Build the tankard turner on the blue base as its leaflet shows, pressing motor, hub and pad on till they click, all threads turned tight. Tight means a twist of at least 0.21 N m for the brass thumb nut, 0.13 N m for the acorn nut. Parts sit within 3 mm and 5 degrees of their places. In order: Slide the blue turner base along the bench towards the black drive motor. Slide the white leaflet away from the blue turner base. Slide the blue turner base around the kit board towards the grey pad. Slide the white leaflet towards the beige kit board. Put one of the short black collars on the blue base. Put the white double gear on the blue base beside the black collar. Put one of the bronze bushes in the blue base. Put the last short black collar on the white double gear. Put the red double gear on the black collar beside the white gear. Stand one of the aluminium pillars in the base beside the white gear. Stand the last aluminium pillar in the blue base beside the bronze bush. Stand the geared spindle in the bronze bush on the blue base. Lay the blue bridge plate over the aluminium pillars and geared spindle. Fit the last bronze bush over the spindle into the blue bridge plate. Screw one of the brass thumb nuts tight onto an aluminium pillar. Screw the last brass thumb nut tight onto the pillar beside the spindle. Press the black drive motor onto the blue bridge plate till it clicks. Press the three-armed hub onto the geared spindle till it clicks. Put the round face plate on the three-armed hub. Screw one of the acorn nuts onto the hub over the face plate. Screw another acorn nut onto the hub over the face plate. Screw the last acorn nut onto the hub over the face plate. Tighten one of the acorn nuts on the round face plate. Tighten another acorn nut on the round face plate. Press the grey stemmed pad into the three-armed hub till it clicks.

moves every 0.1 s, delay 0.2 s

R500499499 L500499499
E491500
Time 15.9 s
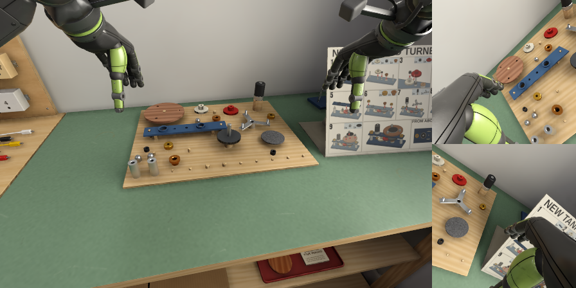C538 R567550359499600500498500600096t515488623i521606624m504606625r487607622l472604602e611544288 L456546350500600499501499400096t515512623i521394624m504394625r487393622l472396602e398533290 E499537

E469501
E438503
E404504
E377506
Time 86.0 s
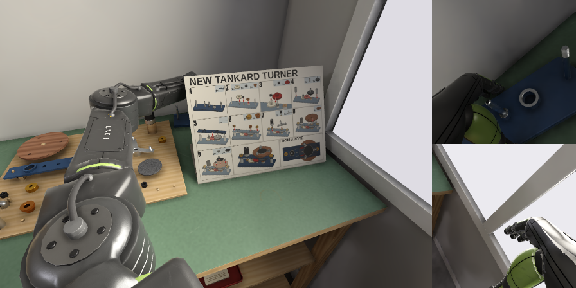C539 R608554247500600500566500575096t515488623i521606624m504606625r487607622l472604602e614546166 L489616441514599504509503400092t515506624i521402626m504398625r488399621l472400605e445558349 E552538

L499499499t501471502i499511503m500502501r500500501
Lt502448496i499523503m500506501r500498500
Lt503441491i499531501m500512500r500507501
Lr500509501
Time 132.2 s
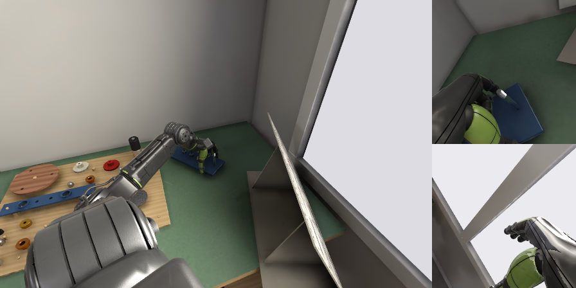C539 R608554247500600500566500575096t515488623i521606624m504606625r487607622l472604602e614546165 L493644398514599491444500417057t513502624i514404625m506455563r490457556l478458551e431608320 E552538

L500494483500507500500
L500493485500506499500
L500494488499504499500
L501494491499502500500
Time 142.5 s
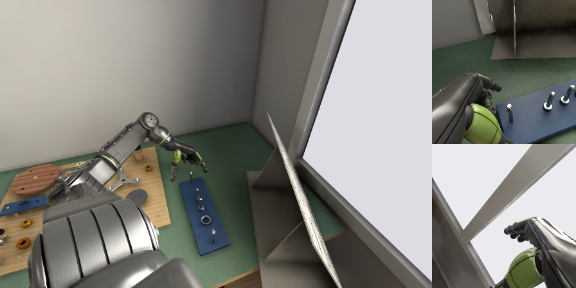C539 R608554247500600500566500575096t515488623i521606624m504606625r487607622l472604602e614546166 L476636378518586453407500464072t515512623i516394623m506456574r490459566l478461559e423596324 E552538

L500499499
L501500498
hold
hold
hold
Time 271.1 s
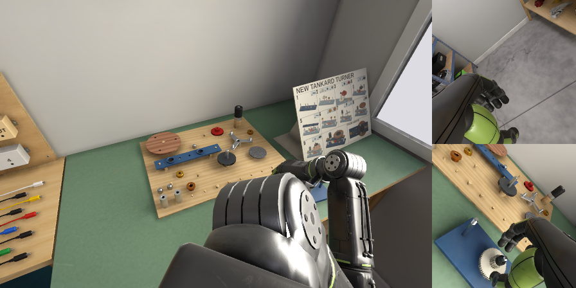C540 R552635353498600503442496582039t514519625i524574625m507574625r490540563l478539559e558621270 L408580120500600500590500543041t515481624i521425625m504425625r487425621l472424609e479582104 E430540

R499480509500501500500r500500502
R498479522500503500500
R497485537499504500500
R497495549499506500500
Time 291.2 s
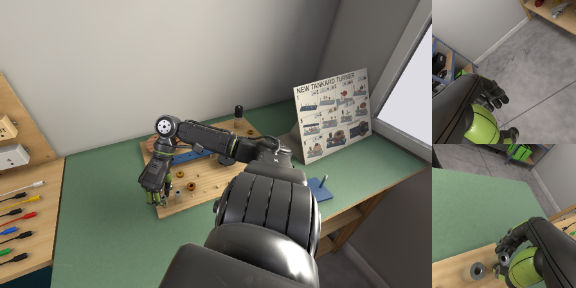C541 R459638347501600500459500409014t515532624i523560625m506561625r490540560l479539555e535596348 L409580120500600500590500543041t515481624i521425625m504425625r487425621l472424609e480582103 E430540

R500487500
R501476500501501500500
R506468500501504500500t501516495r499501498l500501498
R515469499500509500500
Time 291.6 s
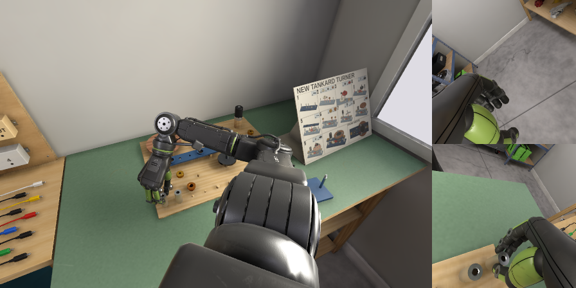C541 R459632347500600500458500409014t515532624i523560625m506561625r490541558l479540553e535594349 L409579120500600500590500543041t515481624i521425625m504425625r487425621l472424609e480582103 E430540

R527479499499517500500
R537488499499522500500r500502499l500501499
R546492500500527500500
R552492501501531500500
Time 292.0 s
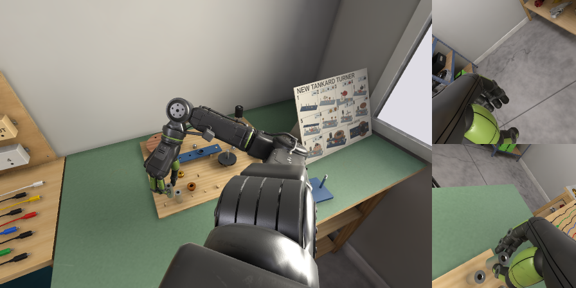C541 R470623347500600499439500421014t515532624i523560625m506561625r490542556l478541551e547596343 L409580120500600500590500543041t515481624i521425625m504425625r487425621l472424609e480582103 E430540

R556492501500534499500
R556492500500534499500e542508444
R555492500500534499500e539501443
R556492500500534499500
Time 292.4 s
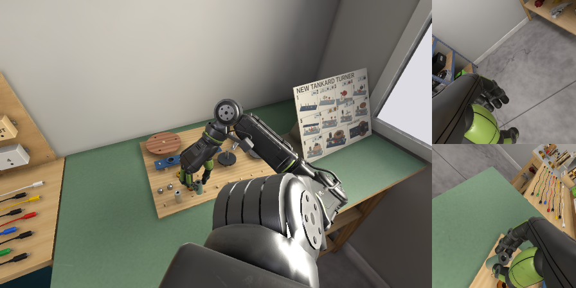C540 R493619347499600500409499459014t515532624i523560625m506561625r490543556l478542550e565604320 L409579120500600500590500543041t515481624i521425625m504425625r487425621l472424609e480582103 E430540

R556493501500534499500
R555493501500533499500
R553493501500532499500
R549493501500530500500e503503459
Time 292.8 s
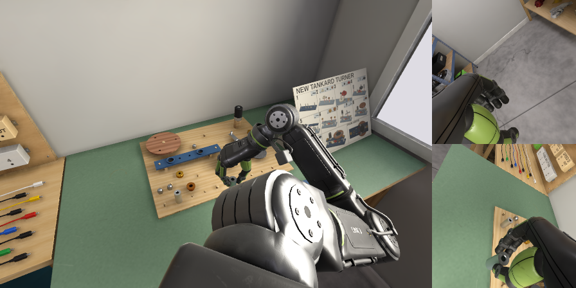C540 R518616347500600500400500509014t515532624i523560625m506561625r490543556l478542550e575606295 L409580120500600500590501543041t515481624i521425625m504425625r487425621l472424609e479582104 E430540

R536499501500522500500e496508472
R519509501499512500500e493510482
R505511502499505499500
R500505502500501499500
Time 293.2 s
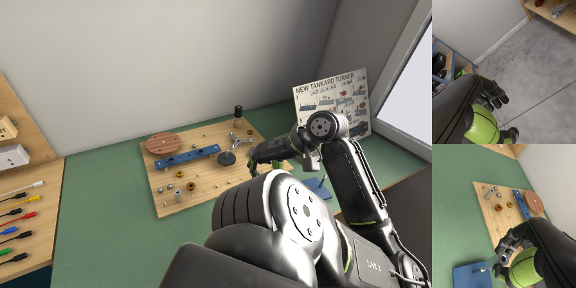C540 R534616348500600500409500541013t515532624i523560625m506561625r490543556l478542550e574608282 L408580120500600500590500543041t515481624i521425625m504425625r487425621l472424609e479582104 E430540

hold
hold
hold
hold
hold
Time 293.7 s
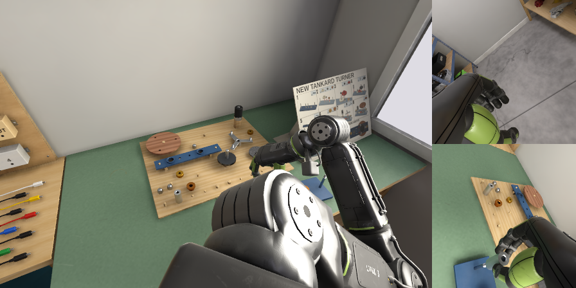C540 R534617348500600500409500542013t515532624i523560625m506561625r490543556l478542550e574608281 L408579120500600500590500543041t515481624i521425625m504425625r487425621l472424609e479582104 E430540

R498500502
hold
hold
R499500501
R499502501
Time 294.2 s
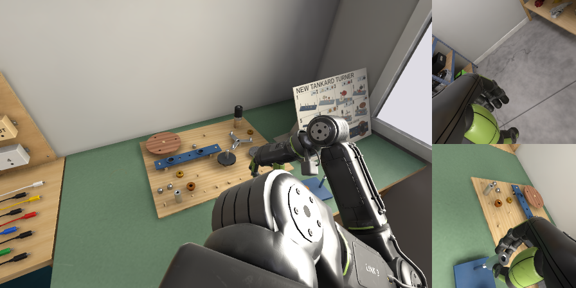C540 R534617348500600500409500542013t515532624i523560625m506561625r490543556l478542550e574608282 L408579120500600500590500543041t515481624i521425625m504425625r487425621l472424609e479582104 E430540

R499504501500500501500
R500505501499500502500
R500505501499500502500
R499505501
R499506500
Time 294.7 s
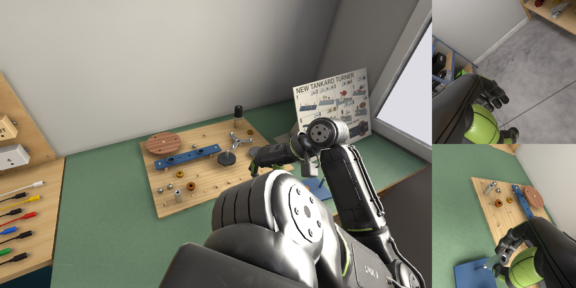C540 R534619348498600500409499542013t515532624i523560625m506561625r490543556l478542550e573610281 L408579120500600500590500543041t515481624i521425625m504425625r487425621l472424609e479582104 E430540

R499506500500500500500
R499505501
R499505501
R499505501
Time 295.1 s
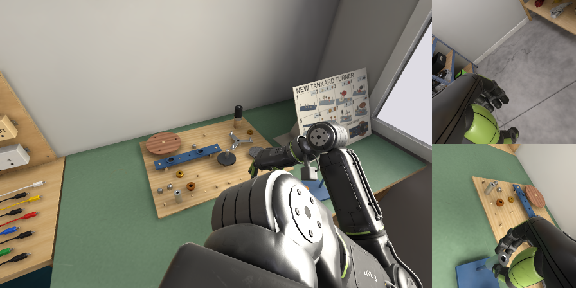C540 R534621348498600500409498542013t515532624i523560625m506561625r490543556l478542550e572611279 L408579120500600500590500543041t515481624i521425625m504425625r487425621l472424609e479582104 E430540

R499505501
R499505501
R499506501t500516495
R499506501
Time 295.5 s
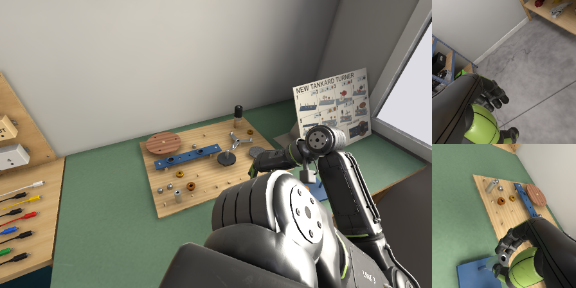C540 R534624348498600500409498542013t515532624i523560625m506560625r490543556l478542550e571612278 L408579120500600500590500543041t515481624i521425625m504425625r487425621l472424609e479582104 E430540

R500505501
R500505501
R499506501
R499506501
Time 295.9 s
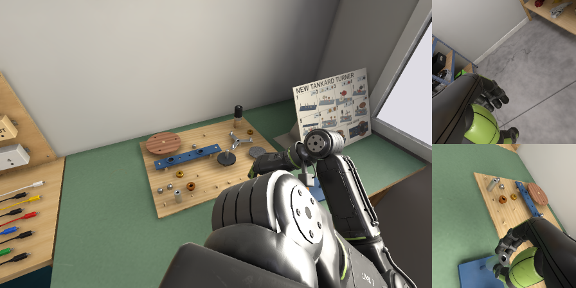C540 R534626348498600500409498542013t514532624i523560625m506561625r490543556l478542550e570612277 L408579120500600500590500543041t515481624i521425625m504425625r487425621l472424609e479582104 E430540

R499505501
R499505501
R499505501
R499505501
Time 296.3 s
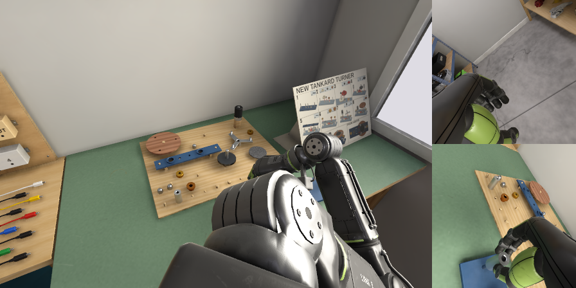C540 R534629348498600500409498542013t514532624i523559625m506561625r490543556l478542550e570613276 L408579120500600500590500543041t515481624i521425625m504425625r487425621l472424609e479582104 E430540

R499506501
R499506501
R499505501
R499505501
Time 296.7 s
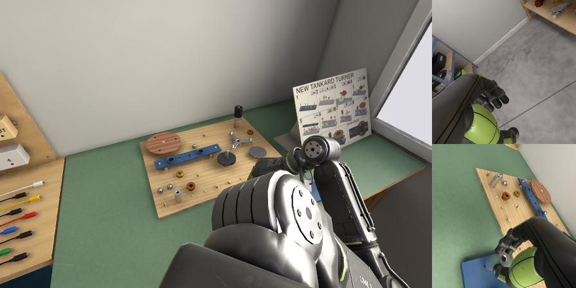C540 R534631348498600500409498542013t514532624i523559625m506561625r490543556l478542550e569614275 L408579120500600500590500543041t515481624i521425625m504425625r487425621l472424609e479582104 E430540

R499506502
R499506502
R499505501t502517495
R499505501
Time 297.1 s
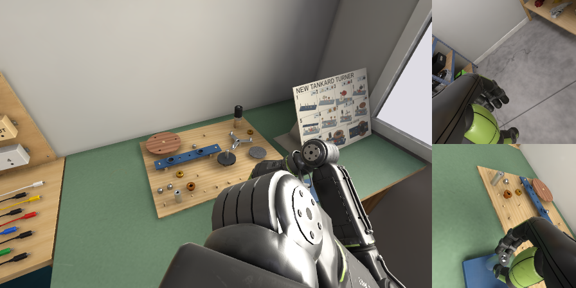C540 R534634348498600500409498542013t514531624i523559625m506560625r490543556l478542550e568614274 L408580120500600500590500543041t515481624i521425625m504425625r487425621l472424609e479582104 E430540

R499506501
R499506501
R499505501
R499500501
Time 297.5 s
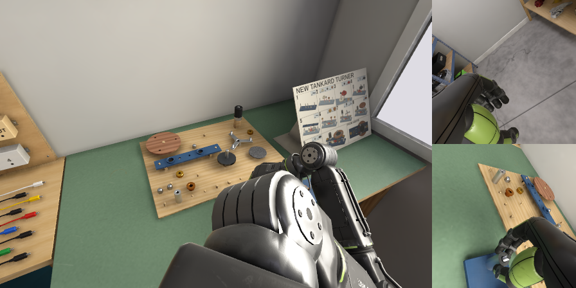C540 R534636348498600500409498542013t514531624i523559625m506560625r490543556l478542550e567615273 L408580120500600500590500543041t515481624i521425625m504425625r487425621l472424609e479582104 E430540

hold
hold
hold
hold
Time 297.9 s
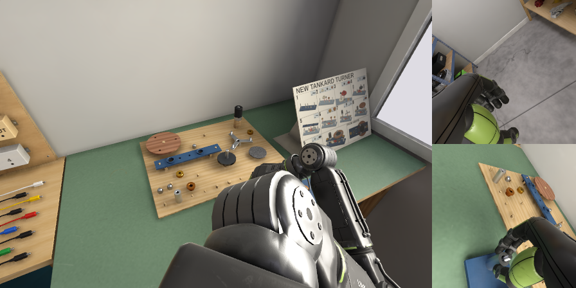C540 R533637348498600500409498542013t514531624i523559625m505560625r490543556l478542550e567615273 L408580120500600500590500543041t515481624i521425625m504425625r487425621l472424609e479582104 E430540

hold
Rt503515496i499493498m500494498
Rt501506498i500497499m500498499
Rt500499500i500501500m500501500
Rt500497500i500503500m500503500
Rt500496500i499505500m500505500
Rt500489500i500514500m500513500r500498504l500499503
Rt501490500i500511500m500510500
Rt501494500r500498507l501498506
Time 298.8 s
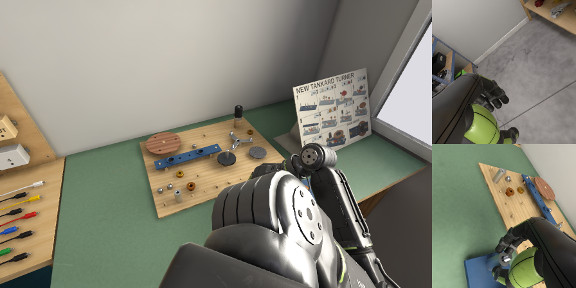C540 R533637348498600500409498542025t514526624i523565625m506566625r490543556l478542551e567615273 L408579120500600500590500543041t515481624i521425625m504425625r487425621l472424609e479582104 E430540

Rt501499500m501502500r500499505l501499503
Rr500500504l501498504
Rt500501500r500500502l501499503
Rr500500502
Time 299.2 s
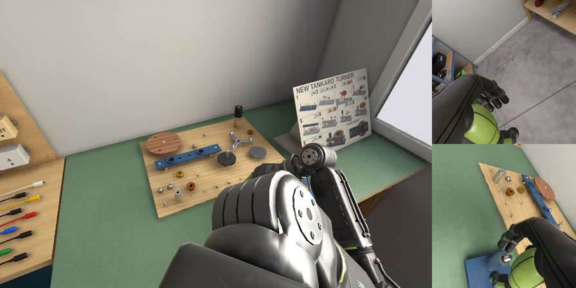C540 R533637348498600500409498542038t515520624i523573625m506573625r490540563l479540556e567615273 L408579120500600500590500543041t515481624i521425625m504425625r487425621l472424609e479582104 E430540

R500499501r500500502l500500502
R500492501
R499482501
R491475502500496500500
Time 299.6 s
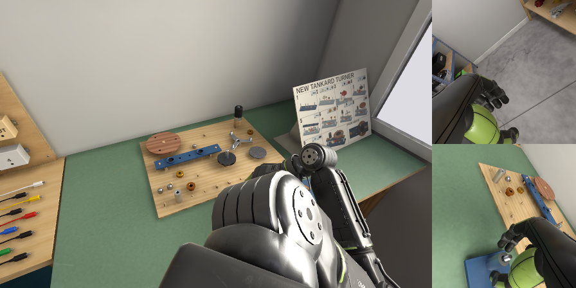C540 R534635348498600500409498542038t515520624i523573625m506574625r490541566l479539559e568615274 L408579120500600500590500543041t515481624i521425625m504425625r487425621l472424609e479582104 E430540

R481474502500491500500
R466482503500484499500
R452494505500477499500
R444500505500474500500
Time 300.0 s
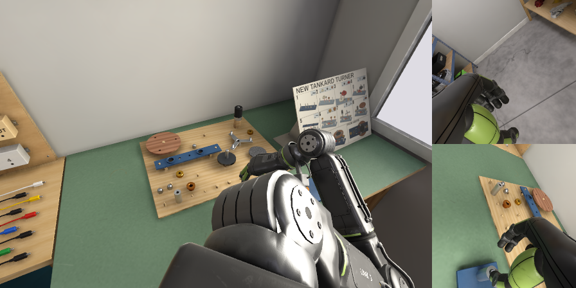C540 R526626348498600500404498529038t515520624i523573625m506574625r490541566l479539559e571612283 L408580120500600500590500543041t515481624i521425625m504425625r487425621l472424609e479582104 E430540

R443501505500475500500e487502550
R444501504500479500500e483502549
R443501504500483500500e479500548
R444501504500487500500
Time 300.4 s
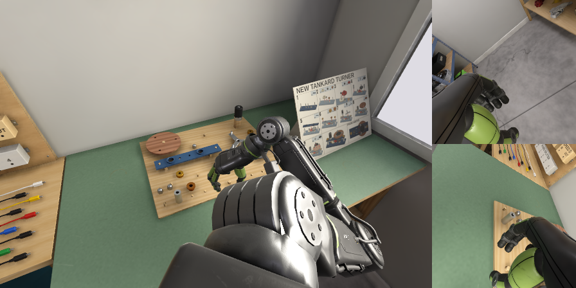C540 R502626350499600499400499493038t515520624i523573625m506574625r490541566l479539559e566612305 L408579120500600500590500543041t515481624i521425625m504425625r487425621l472424609e479582103 E430540

R443501505501491500500
R446501504500493500500
R451501504500494501500
R467506503
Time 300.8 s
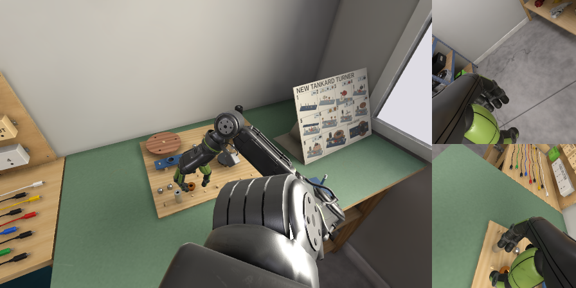C540 R478626351501600499403501477038t515520624i523573625m506574625r490541566l479539559e556610324 L409579120500600500590500543041t515481624i521425625m504425625r487425621l472424609e480582103 E430540

R484511502500499501500
R495510501
hold
hold
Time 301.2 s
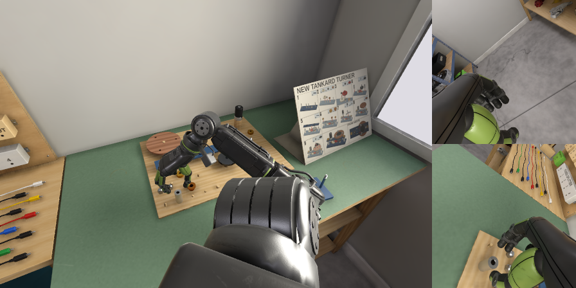C540 R469630352501600499404500474038t515520624i523573625m506574625r490541566l479539559e551610328 L409579120500600500590500543041t515481624i521425625m504425625r487425621l472424609e480582103 E430540

hold
R500508500t500503500i500497500m500497500
R500516500i500499500m500499500
R500518501t501509498i500496499m500496499r500500498l500500498
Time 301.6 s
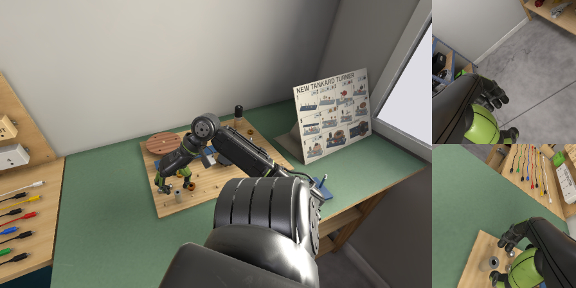C540 R469631351500600500404500474037t515521624i523572625m506573625r490541566l479539559e551611327 L409579120500600500590500543041t515481624i521425625m504425625r487425621l472424609e480582103 E430540

R500514501501500500500t500502500i500499500m500499500r500499500l501500500
R500507500t500507499i500496499m500496499r500500499l500500499
R500502500t500499500i500501500m500500501r500500501l500500501
Rt500507499i500497500m500496500r500500499l500501499
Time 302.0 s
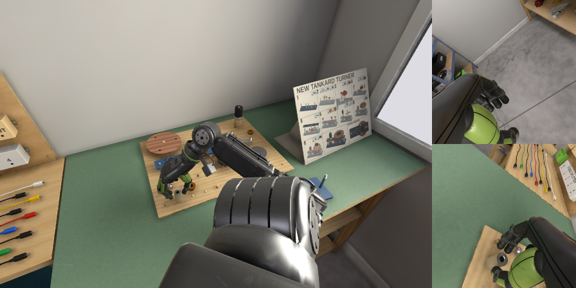C540 R469637351500600500404500474028t515526624i523569625m506570625r490540565l479539559e552612325 L409579120500600500590500543041t515481624i521425625m504425625r487425621l472424609e480582103 E430540

Rt500496501i500501501m500500501r500500501l500500501
Rt500501501i500497501m500495500
Rt499501501i500496500m500496500
Ri500495500m500495500
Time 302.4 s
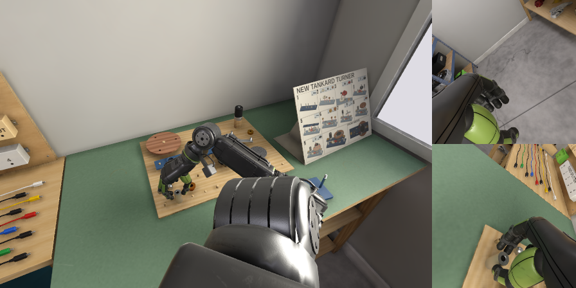C540 R469637352500600500404500474026t515527624i523568625m506568625r490540565l478539559e552612325 L409579120500600500590500543041t515481624i521425625m504425625r487425621l472424609e480582103 E430540

Rt500504500i500494500m500495500
Rt500504500i500495500m500495500
Rt500499500i500495500m500499500
Rt500501500i500498500m500499500
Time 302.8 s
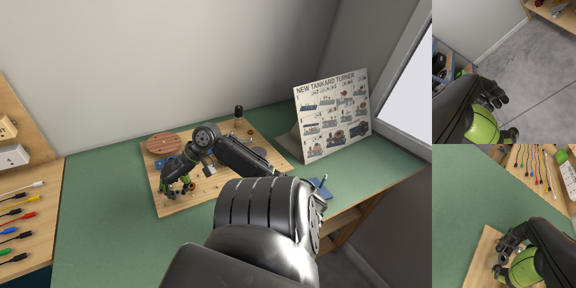C540 R469637352500600500404500474017t515530625i524562626m507562626r490540566l478539560e552612325 L409579120500600500590500543041t515481624i521425625m504425625r487425621l472424609e480582103 E430540

Rt501508498i500497499m500496498r500500499l501500499
Rt502515496i499495498m499494497r500500497l501500497
hold
Ri499494498m500494498r500500497
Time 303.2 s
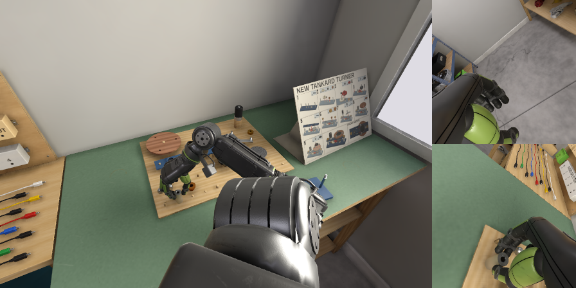C540 R469637352500600500404500474015t515531624i524561626m506561625r490540565l479539558e552612325 L409579120500600500590500543041t515481624i521425625m504425625r487425621l472424609e480582103 E430540

Rt501512497i499493498m500494498r500500497l501501497
hold
Rr500500497
Rr500500497l500500498
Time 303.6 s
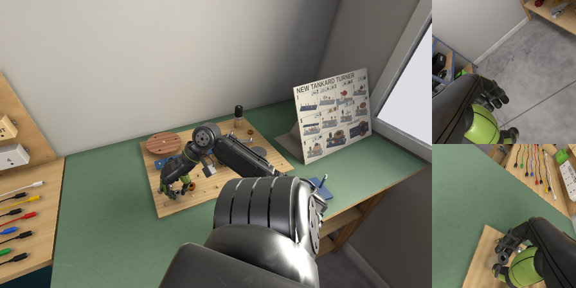C540 R469637352500600500404500474014t515532624i524560626m506561625r490540561l479540555e552612325 L409579120500600500590500543041t515481624i521425625m504425625r487425621l472424609e480582103 E430540

R499498501
R499490501
R502480501r500501498l500501498
R516476502500503500500
R532478503500508500500
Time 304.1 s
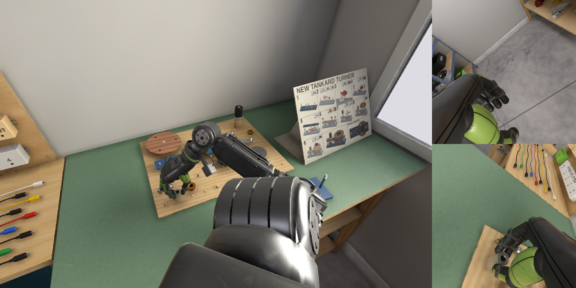C540 R469635352500600500404500474014t515532624i524560626m506561625r490540558l479540553e552611326 L409579120500600500590500543041t515481624i521425625m504425625r487425621l472424609e480582103 E430540

R546484504499511500500t501513496r499501499l500501499
R554490505499513500500t501515495i498492497m500493497
R557493506500513500500t501517494m500492497r499502499
R557493507500514499500t502517494i498491497e519502464
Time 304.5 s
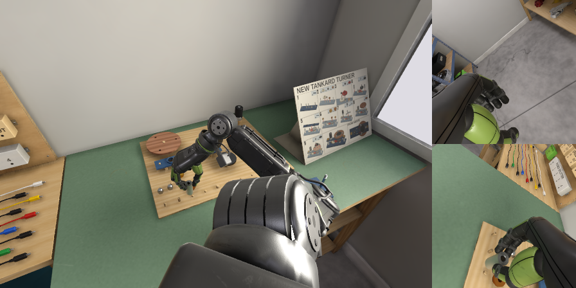C540 R485626353500600500401500486014t515532624i524560626m506561625r490541557l479541551e561611316 L409579120500600500590500543041t515481624i521425625m504425625r487425621l472424609e480582103 E430540

R557493507500515499500
R556493507500517499500
R556493506499520499500
R556494506499524500500
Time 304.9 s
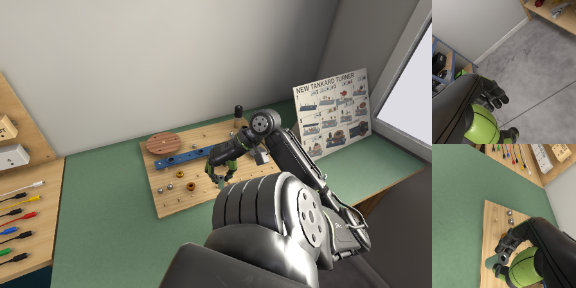C540 R510623356499600501400499508014t515532624i524560625m506561625r490543556l478542551e569611301 L409580120500600500590500543041t515481624i521425625m504425625r487425621l472424609e480582104 E430540

R556494507500529500500
R552493506500533499500
R547494506500535499500
R542495506500535499500
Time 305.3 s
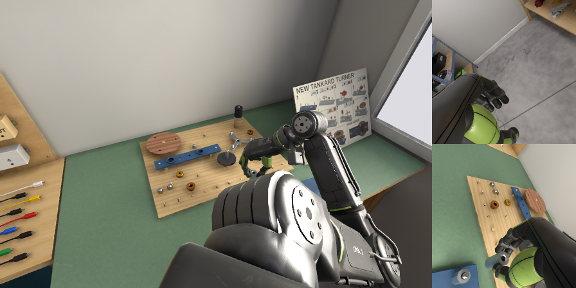C540 R534621359499600500411499545014t515532624i524560625m506561625r490543556l478542551e573610288 L408580120499600500590501543041t515481624i521425625m504425625r487425621l472424609e479582104 E430540

R538495505500535500500e497504482
R536495505500535500500
R535495505500535499500
R536495505500535499500
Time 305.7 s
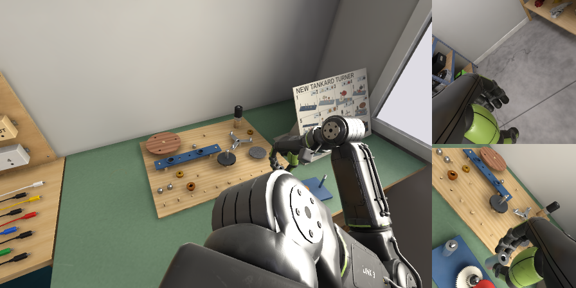C540 R552618361499600500446499584014t515532624i524560625m506561625r490543556l478542551e572611280 L408580120500600500590500543041t515481624i521425625m504425625r487425621l472424609e479582104 E430540

R536495505500535500500
R536496505500535500500e498502501
R536496505500536499500e498502505
R535495505500535499500e500500508
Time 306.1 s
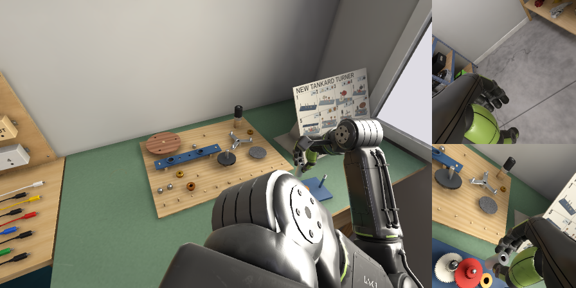C540 R569616363499600500496500600014t515532624i524560625m506561625r490543556l478542551e572611278 L408579120500600500590500543041t515481624i521425625m504425625r487425621l472424609e479582104 E430540

R533495505500533499500
R529497505500529499500
R519504504500519500500
R508510502500509500500
